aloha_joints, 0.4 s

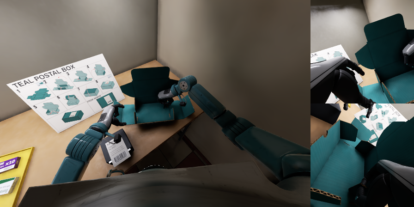R joints 38 22 -38 88 52 -72 -35, 499 -103 881, 5 -7 -100, 39 92 -4, 0, tips 18 36 105, 20 50 106, 7 45 62. L joints -12 20 -21 139 -7 -54 48, 395 129 963, 41 -38 -83, -91 -16 -38, 49, tips 14 -2 125, 21 -88 127, 6 -44 74. Torso joints 368. Base. Head -6 54. Camera 119 -7 1415, 59 -6 -81, -10 -99 0
[-0.203, 0.348, -0.363, 2.425, -0.124, -0.951, 0.832, 0.51, 0.014, -0.002, 0.125, 0.021, -0.088, 0.127, 0.006, -0.044, 0.074, 0.665, 0.379, -0.657, 1.537, 0.912, -1.251, -0.604, 0.00, 0.018, 0.036, 0.105, 0.020, 0.050, 0.106, 0.007, 0.045, 0.062, 0.368, 0.000, 0.000, 0.000, -0.101, 0.941]

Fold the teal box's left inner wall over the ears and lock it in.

[-0.058, 0.754, -0.174, 2.301, 0.600, -0.962, 0.734, 0.51, 0.014, -0.002, 0.125, 0.020, -0.088, 0.127, 0.006, -0.044, 0.074, 0.655, 0.375, -0.662, 1.509, 0.914, -1.236, -0.622, 0.00, 0.021, 0.056, 0.093, 0.024, 0.032, 0.092, 0.007, 0.045, 0.063, 0.368, 0.000, 0.000, 0.000, -0.101, 0.941]
